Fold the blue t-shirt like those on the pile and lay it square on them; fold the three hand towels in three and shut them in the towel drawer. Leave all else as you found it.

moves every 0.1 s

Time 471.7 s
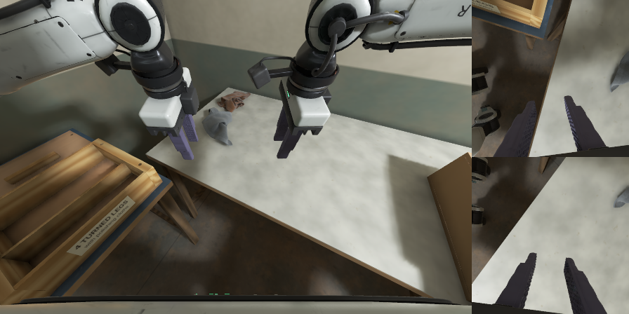C549 R531574319500598517498483598044e598501279 L473575318500599517507483598045e400525283 E500549

B540497426
B538498429
B536498432
B534498437
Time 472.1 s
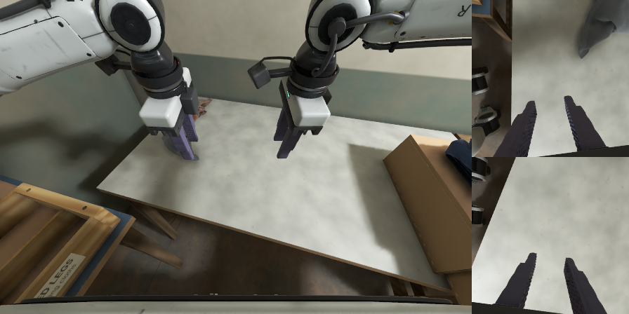C549 R531574319500598517498483598044e599501279 L473575318500599517507483598045e401525283 E500549

B532498441
B529499446
B526499452
R499500499 B523499457
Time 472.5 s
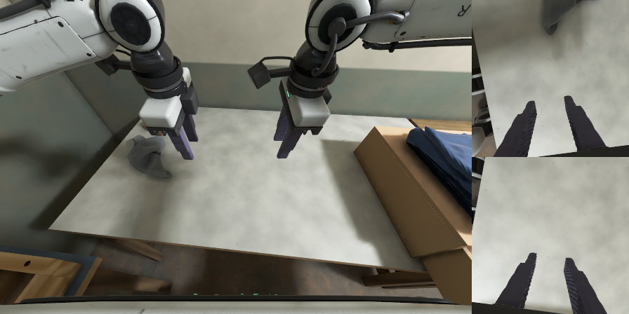C549 R531574319500598517498483598044e599501279 L473575318500599517507483598045e401525285 E500549

B520499463
L499500499 B517500469
B513500476
R499500500 B509500482
